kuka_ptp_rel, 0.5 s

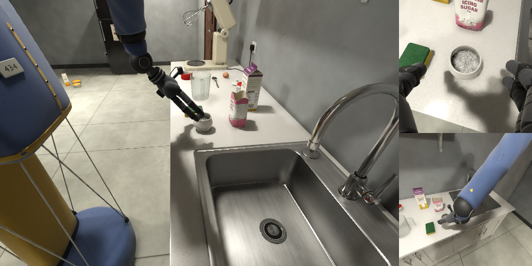R joints 126 4 -129 130 -52 -33 -75, 678 68 1034, 64 15 -75, 23 -97 0, 129, tips 0 -76 177, 15 76 178, -15 76 178. Torso joints 722. Camera 625 -671 1413, 10 81 -57, 99 -12 0

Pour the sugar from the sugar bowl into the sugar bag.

PTP_REL {A1 -6.23, A2 1.47, A3 1.00, A4 -3.64, A5 -1.70, A6 -2.82, A7 -3.95}
GRIP(116.3)
SET_thumb({thumb_x 0.0, thumb_y 0.1, thumb_z -0.6})
SET_index({index_x 0.0, index_y -4.4, index_z -0.1})
SET_middle({middle_x 0.0, middle_y -4.4, middle_z -0.1})
SET_torso({t1 -1.7})
